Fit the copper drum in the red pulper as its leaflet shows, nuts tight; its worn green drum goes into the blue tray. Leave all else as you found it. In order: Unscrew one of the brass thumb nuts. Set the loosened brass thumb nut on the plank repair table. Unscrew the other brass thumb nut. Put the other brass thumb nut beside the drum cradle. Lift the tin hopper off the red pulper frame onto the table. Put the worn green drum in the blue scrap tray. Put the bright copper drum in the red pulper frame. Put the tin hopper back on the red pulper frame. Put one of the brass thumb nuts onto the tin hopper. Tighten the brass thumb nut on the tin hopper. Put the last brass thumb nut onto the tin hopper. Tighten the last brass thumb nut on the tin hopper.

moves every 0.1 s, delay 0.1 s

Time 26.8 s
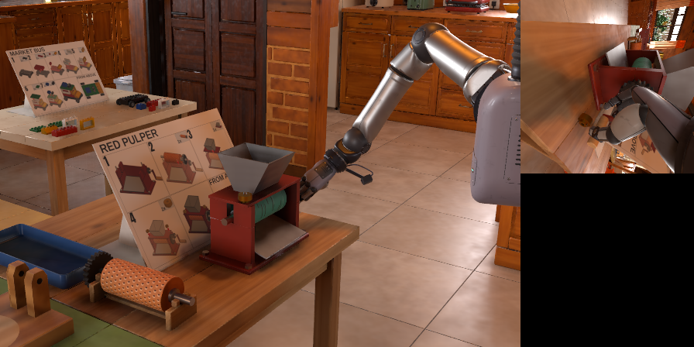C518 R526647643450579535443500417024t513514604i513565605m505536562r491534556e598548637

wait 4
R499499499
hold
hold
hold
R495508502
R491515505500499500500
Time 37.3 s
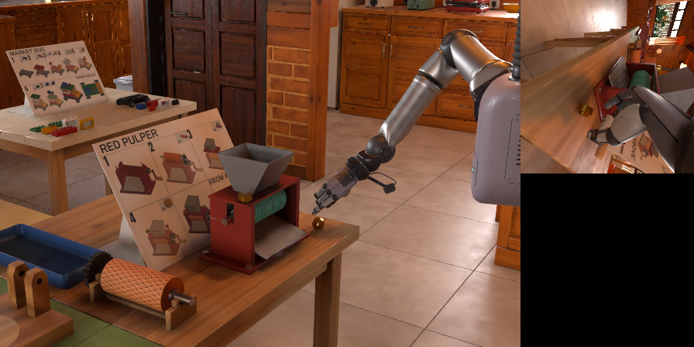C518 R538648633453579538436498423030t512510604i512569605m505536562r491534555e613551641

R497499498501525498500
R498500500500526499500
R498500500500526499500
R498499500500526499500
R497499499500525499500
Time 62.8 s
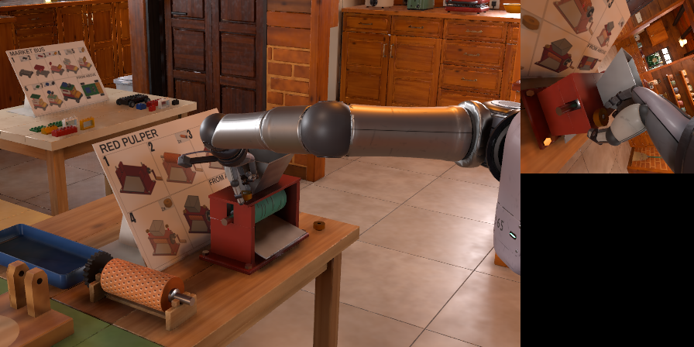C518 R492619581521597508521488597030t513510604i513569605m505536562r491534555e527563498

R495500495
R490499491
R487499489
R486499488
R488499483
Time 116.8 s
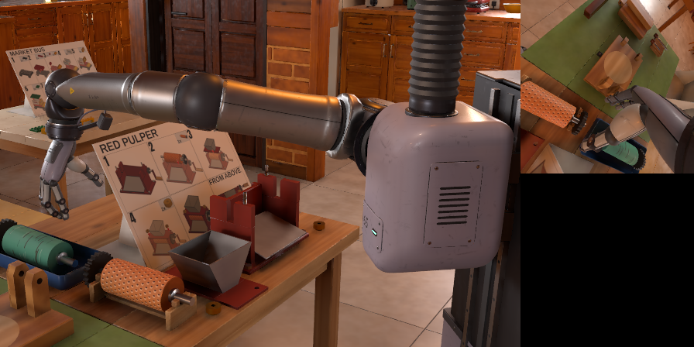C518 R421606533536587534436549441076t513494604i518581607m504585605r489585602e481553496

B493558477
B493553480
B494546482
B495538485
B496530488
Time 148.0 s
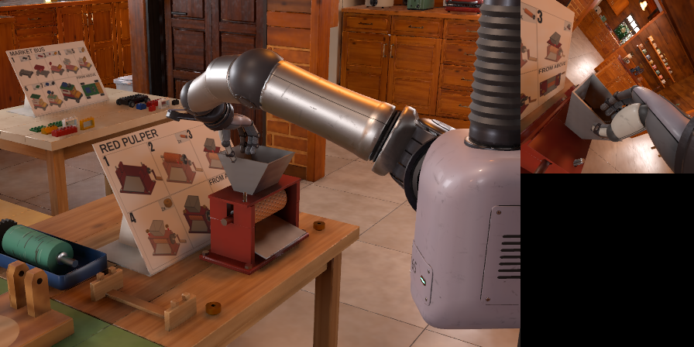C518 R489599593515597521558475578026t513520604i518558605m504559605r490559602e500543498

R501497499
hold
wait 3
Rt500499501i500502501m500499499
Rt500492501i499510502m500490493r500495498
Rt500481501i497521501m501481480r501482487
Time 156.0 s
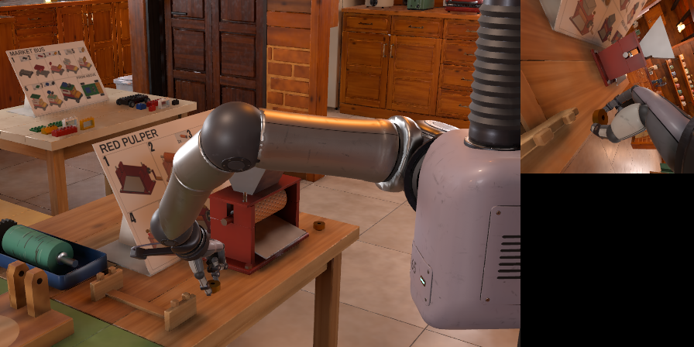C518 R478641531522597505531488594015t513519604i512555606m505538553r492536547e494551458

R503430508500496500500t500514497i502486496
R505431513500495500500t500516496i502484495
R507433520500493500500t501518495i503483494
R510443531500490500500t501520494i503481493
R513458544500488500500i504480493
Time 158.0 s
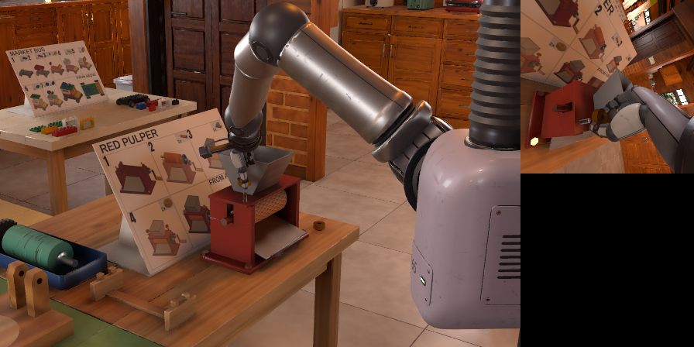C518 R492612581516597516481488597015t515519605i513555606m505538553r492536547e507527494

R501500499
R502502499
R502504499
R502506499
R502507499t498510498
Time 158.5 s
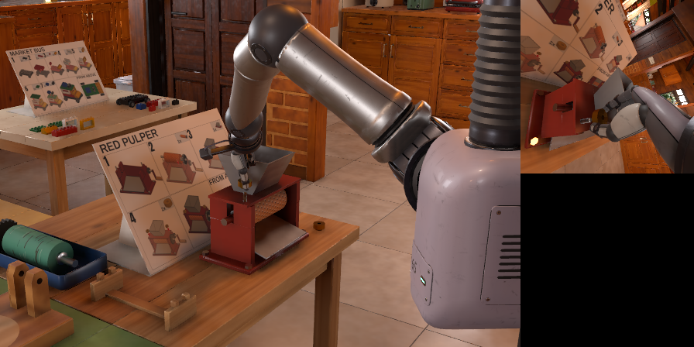C518 R492613581516597516481487597015t514519605i513555606m505538553r492536547e507528494

R501506499
R501505499
R500504499
R500503499
R500504499
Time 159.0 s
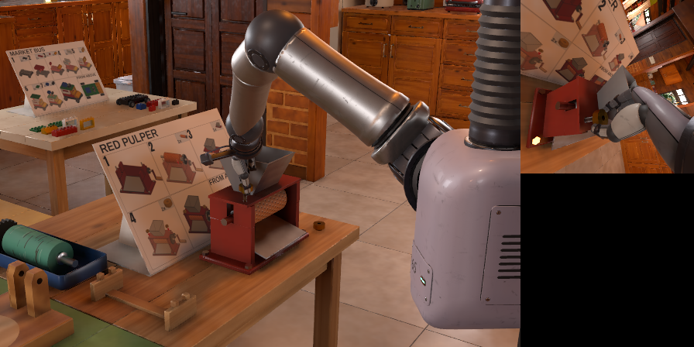C518 R493615581516597516481487597015t512519604i513555606m505538553r492536547e506530494

R500505499
R500499499t502511498i501488497
Rt503512497i502487496
hold
Rt501513497
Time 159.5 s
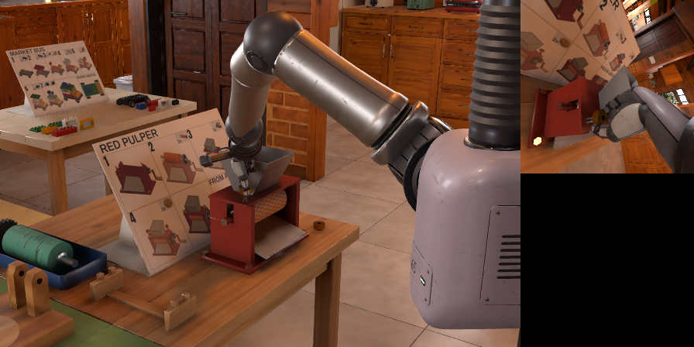C518 R492616581516597516481488597015t513519604i513555605m505538553r492536547e506530494

hold
hold
Rt500510498i501491498
R501498499
R501496499
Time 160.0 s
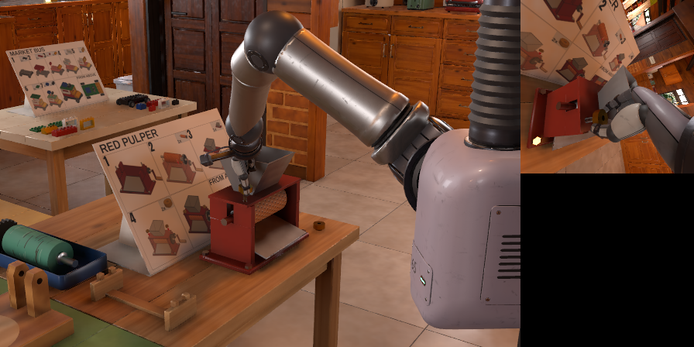C518 R492616581516597516481487597015t513519604i513555606m505538553r492536547e506530494

hold
R500496500
R500498499
R500500499
R500502499
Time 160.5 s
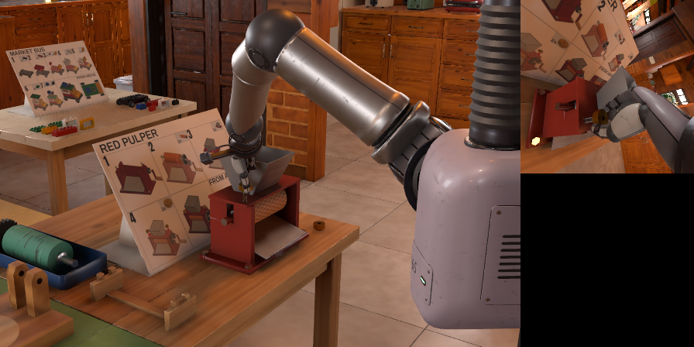C518 R492615581516597516481487597015t512519604i512555606m505538553r492536547e506529494

R501503499
R501504499
R501505499
R501506499
R501506499
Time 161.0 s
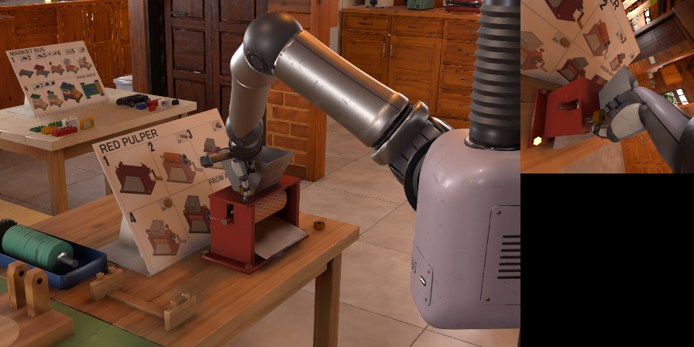C518 R492617581516597516481487597015t512519604i512555606m505538553r492536547e505531494

R501506499
R501505499
R501504500
hold
hold
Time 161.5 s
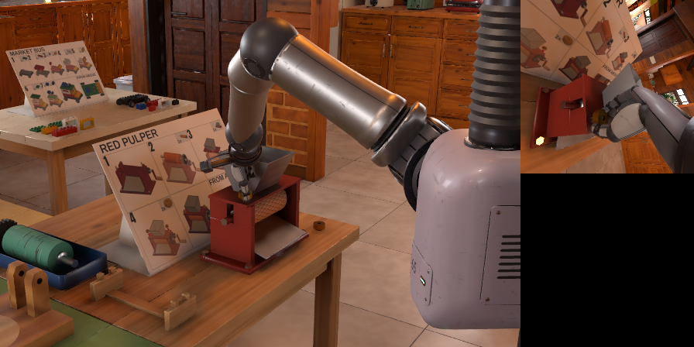C518 R492619581516597516481488597015t513519604i513555606m505538553r492536547e504533495

Rt499511498i502490497
Rt499513497i502487496
Rt499515496i502485495
Rt500514497i502487496
Rt500506499i501495499
Rt500499500i500501500
Rt500498500i500502500
Rt500497500i500503500
Rt500496500i500504500
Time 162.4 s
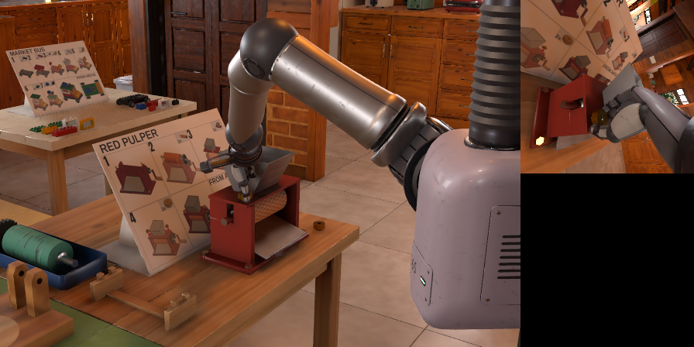C518 R492619581516597516481488597018t513517605i513557606m505538553r492536547e504533495

Rt500490500i500511500m500499503r500499503
Rt500493500m500500505r500499504
Rt500497500m500500505r500499504
Rm500500505r500499505
Rm500500504r500499505
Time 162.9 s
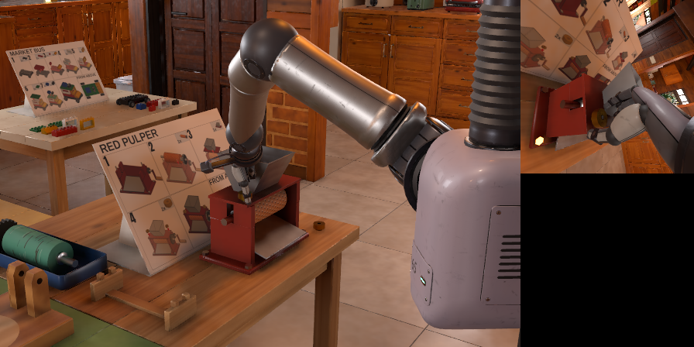C518 R493619581516597516481487597030t513510605i513568606m505537558r492535551e504533495

Rt500501500m500499504
hold
Rr500500501
hold
R500499498
R500499497
R505500494
R510500491
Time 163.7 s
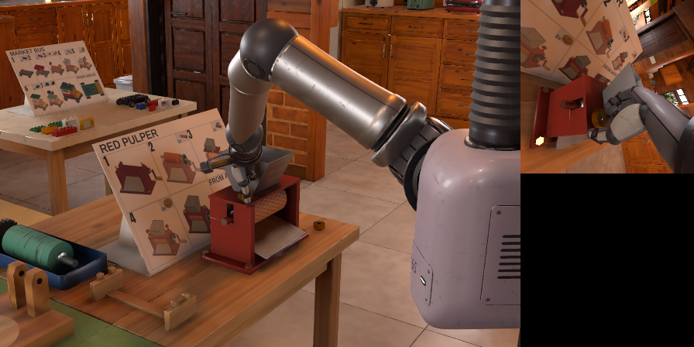C518 R492619581516597516481487597029t513511605i513568606m505536562r492534555e504533494

R514500488
R515500486
R513500482
R509500478
R501499475i500498500
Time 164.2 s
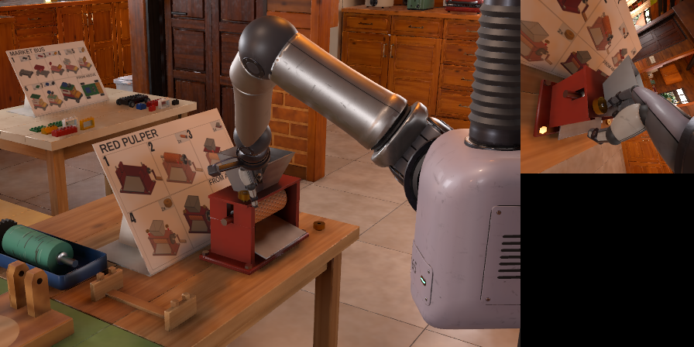C518 R497620576516597516481487597030t513511605i513571606m505536562r492534555e503531490

R491499474499500500500i500495500
R481499481i501493500
R472499492i502493500
R472500508i502497500
R480501521i502500500
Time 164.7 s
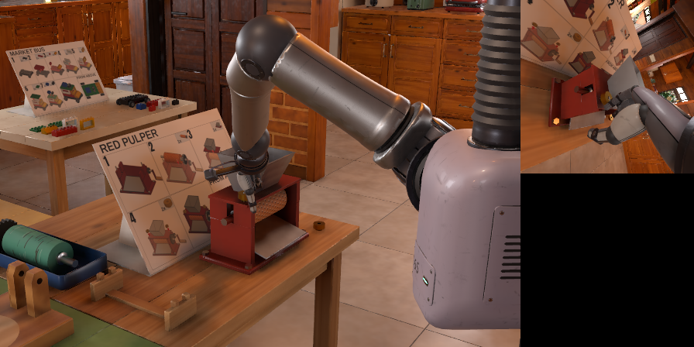C518 R493619569516597515481488597027t513511605i512564605m505536562r492534555e502531485

R496501525i501502500
R510499524i500505500
R521498514i499506501
R528499503i498507501
R527499490i498504500
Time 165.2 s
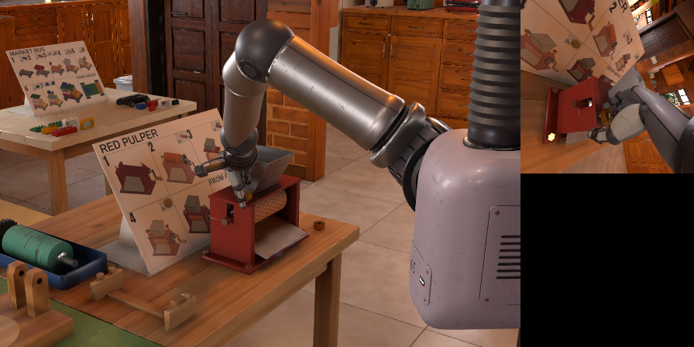C518 R492620577516598515481488597029t513511605i514568606m505536562r492534555e504532492

R520499479
R506499474i499496499
R492499474i500495500
R481499482i501492500
R472499493i502492500
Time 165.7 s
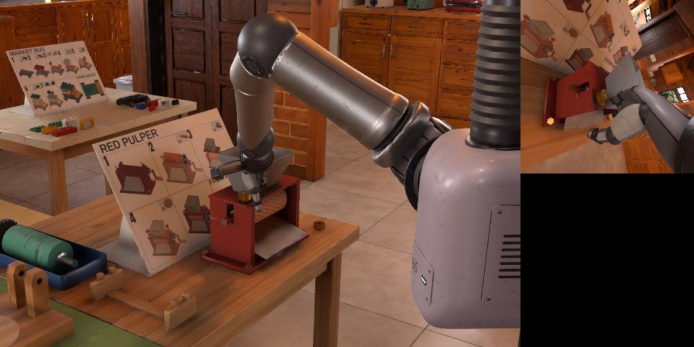C518 R498620571517597515482488598031t513511605i510572605m505536562r492534555e503531485

R471500508
R479501520i502501501
R495501525
R511499524i500506501
R522498515i500506500
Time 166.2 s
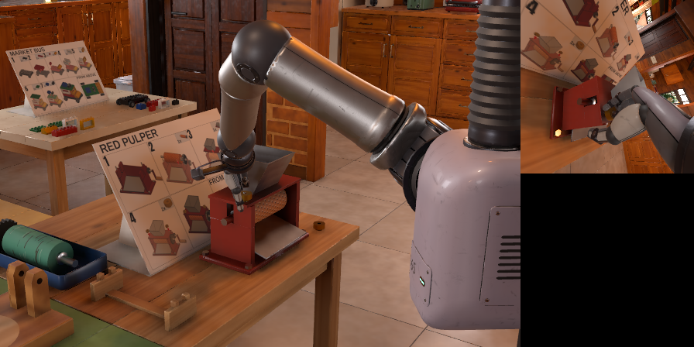C518 R489620575516598515481488597026t513511605i514563605m505536562r492534555e502533490

R528498503i499506500
R526499490i498503500
R519499479i498499500
R506499474i498496500
R493499474i499493500
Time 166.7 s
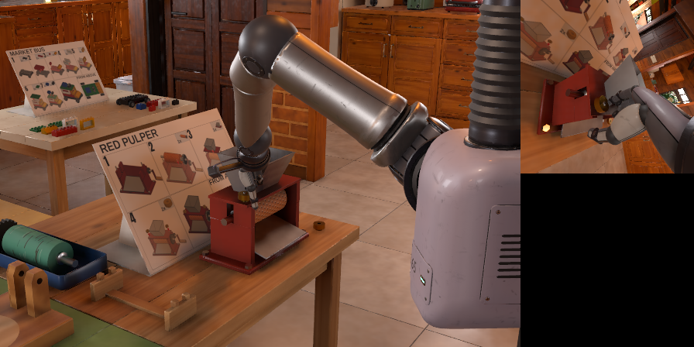C518 R497620576516598515481488597032t513511605i513574605m505536562r492534555e504531490

R481499482i501491500
R472499493i502491500
R471500507i502495500
R479501520
R495501525i501503501
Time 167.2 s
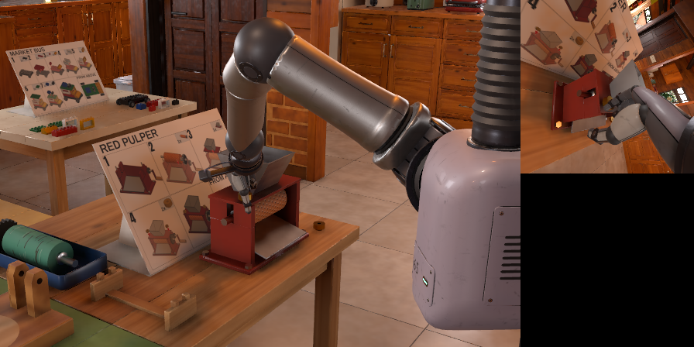C518 R490620571516597515481488598026t513511605i512562605m505536562r492534555e502533487

R511499524i500506501
R522498514i500506501
R528498503i499507500
R526499489i498503499
R519499479
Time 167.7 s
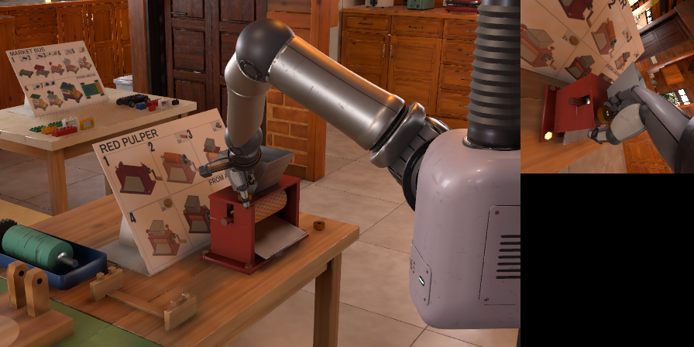C518 R494621578516598515481488597030t513511605i514571606m505536562r492534555e504532492

R506499474i499497500
R492499474i500495500
R481499482i501492500
R472499493i503491500
R471500507i502494500
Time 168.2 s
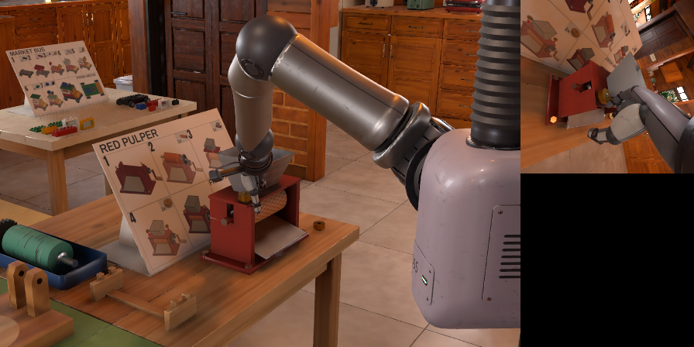C518 R496620570516598515482488598028t513511605i511566605m505536562r492534555e502532485

R479501520i502500501
R495500528i501503501
R508498531i500506501
R513497524i499506500
R511498515i498506500
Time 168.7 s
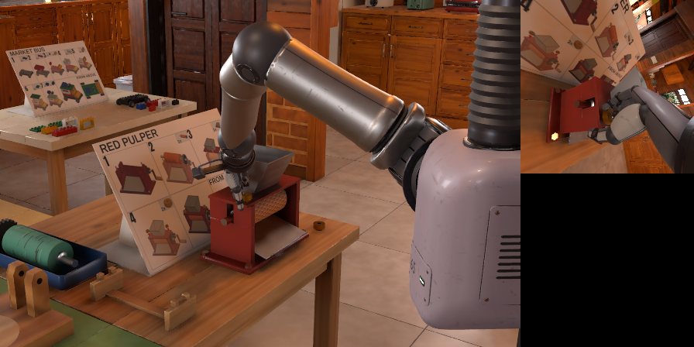C518 R490621578516598515481488597027t513511605i514564605m505536562r492534555e503533493

hold
Ri500501500
Ri500499500
hold
R501499499
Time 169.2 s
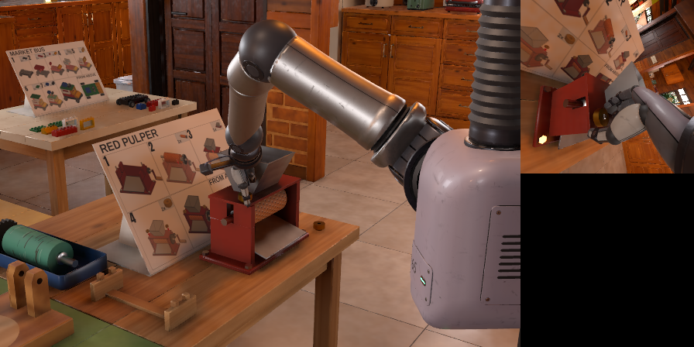C518 R492620581516598515481488597029t513511605i513568605m505536562r492534555e504533495

R505499496
R510499492
R514499489
R515499487
R513500482
R509500478
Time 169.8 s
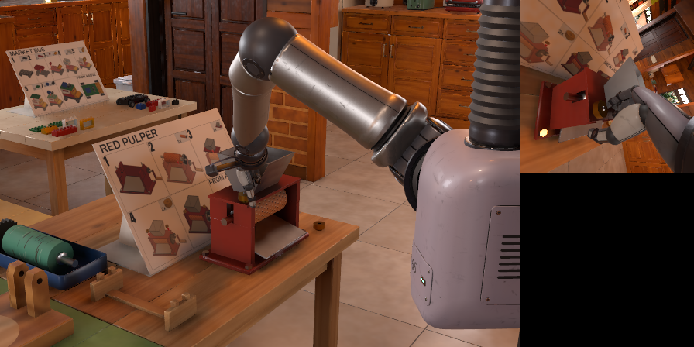C518 R496620578516598515481488597029t513511605i512568605m505536562r492534555e504531492

R501500474
R491499474i501496500
R481499482i502494500
R472499493
R473500508i503498500
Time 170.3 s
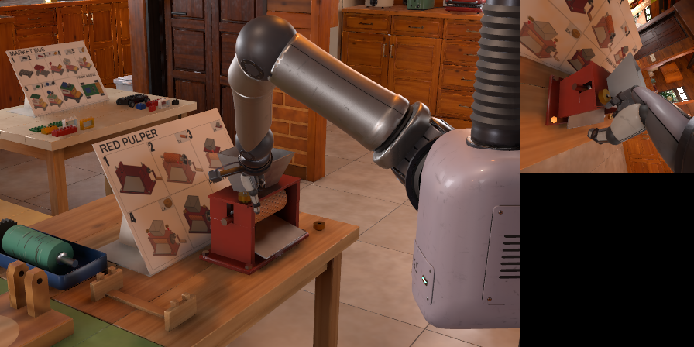C518 R495620569516598515482488598027t513511605i512565605m505536562r492534555e502532484

R480501521
R496500528i501502501
R508499531i499505501
R513498524
Ri498504500
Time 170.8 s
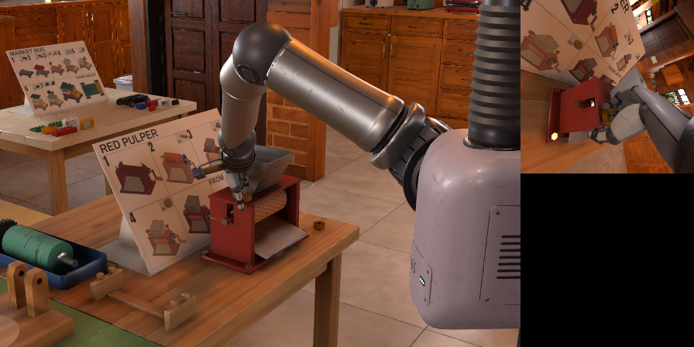C518 R490621578517598515481488598028t513511605i514566606m505536562r492534555e503533493

Ri499501500
hold
hold
hold
R506499496
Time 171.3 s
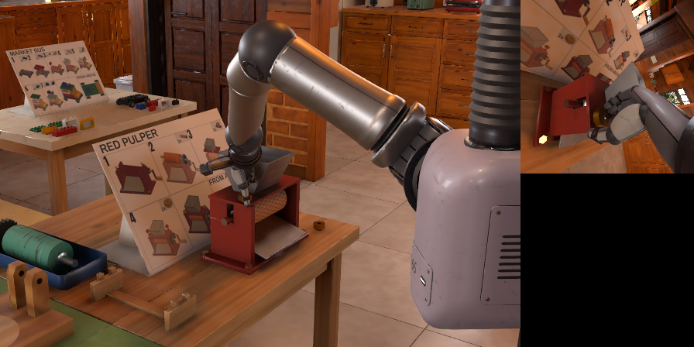C518 R492620580516598515481488597029t513511605i512568606m505536562r492534555e504533494

R511499492
R515499488
R515499486
R512500481
R508500477
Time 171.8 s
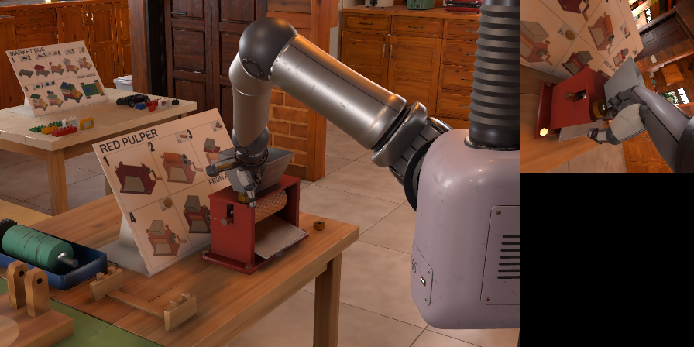C518 R496621577516598515481488597029t513511605i512568606m505536562r492534555e504531491

R499500474i500498499
R491499474
R489499477i502493500
R492499483i503494500
R505500498
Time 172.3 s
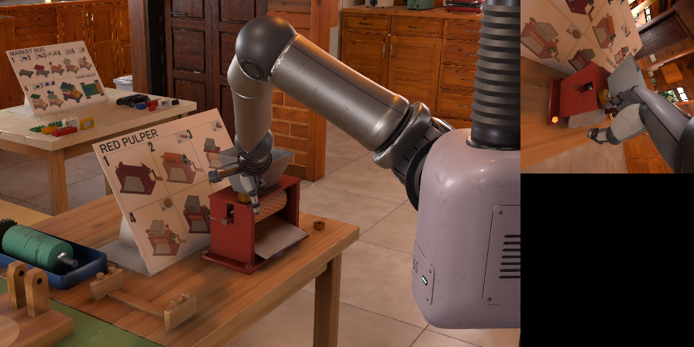C518 R496620568516598515481488597028t513511605i512567605m505536562r492534555e502531483

R517500513i500501500
R517499527
R507499534
R488499531i500501500
R475498524
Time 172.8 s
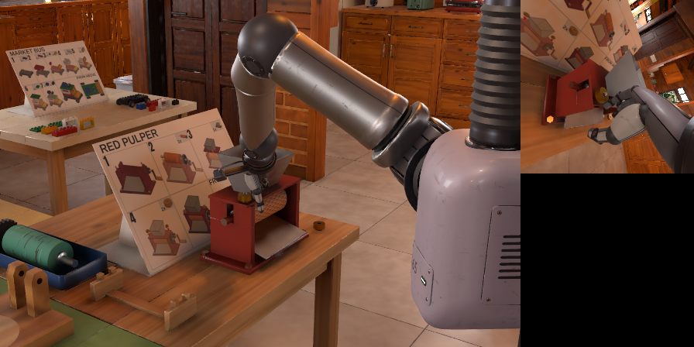C518 R499621574516598515481488598028t513511605i513567605m505536562r492534555e504531490

R476498513
hold
hold
hold
hold
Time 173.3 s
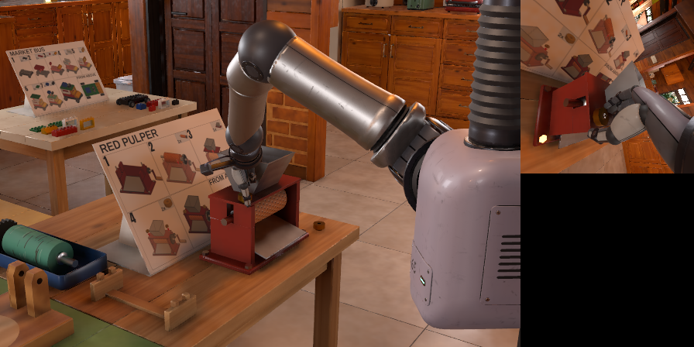C518 R492620580516598515481488597028t513511605i513567605m505536562r492534555e504533494

R501499500501493500500
R501499499501486500500
R501499499500480500500
R502499498500477500500e517486517
R501499499500476500500
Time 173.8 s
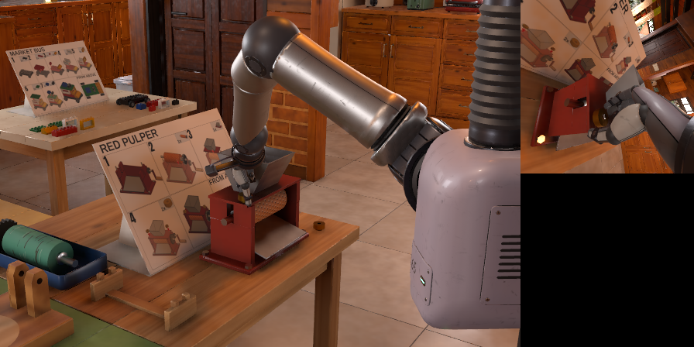C518 R492620581514597517467488594028t513511605i513567605m505536562r492534555e507530498

R501499498500476500500
R501499498500476500500
R502499498500476500500
R502499499500476501500
R501499499500476501500e529491526
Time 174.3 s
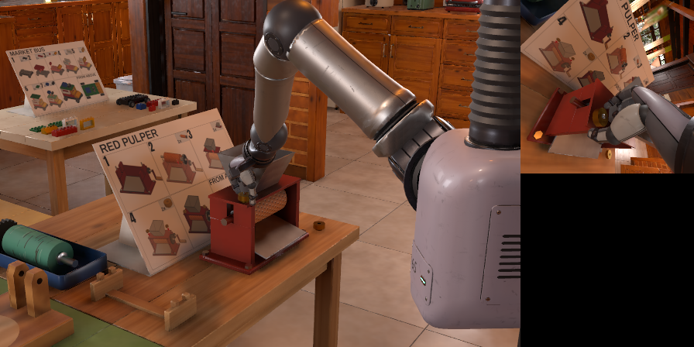C518 R493620581509597521441488580028t513511605i513567605m505536562r492534555e514526504

R501499498500476501500
R501499498500476500500
R501499499500476500500
R501499499500476500500e528500523
R501499499500476500500e518504517
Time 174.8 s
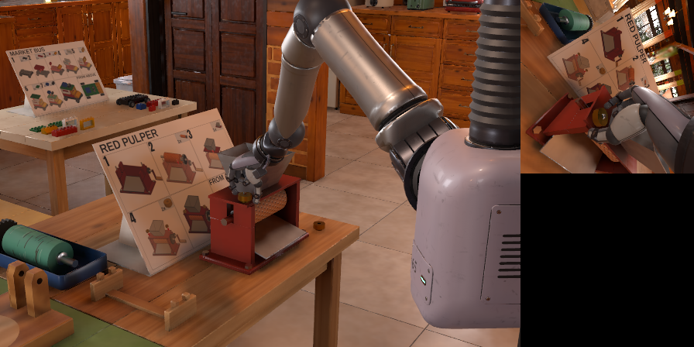C518 R493620580501597523417488554028t513511605i513567605m505536562r492534555e528523515

R501499499500477500500
R501500498499483500500
hold
hold
hold
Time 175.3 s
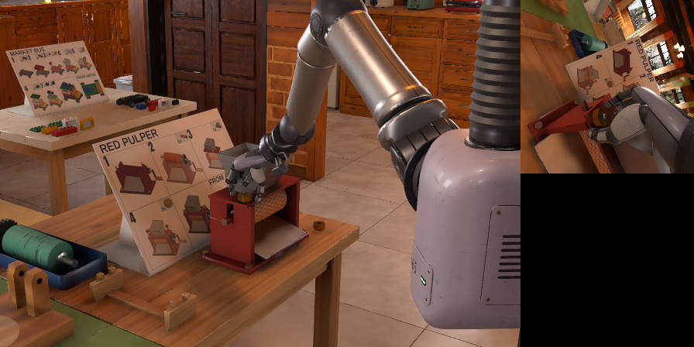C518 R493620580495598522406488533028t513511605i513567605m505536562r492534555e531524519

hold
R500499499
Rt500504500i500496500
Rt500505500i500495500
Rt500505500
Rt500505500i500496500
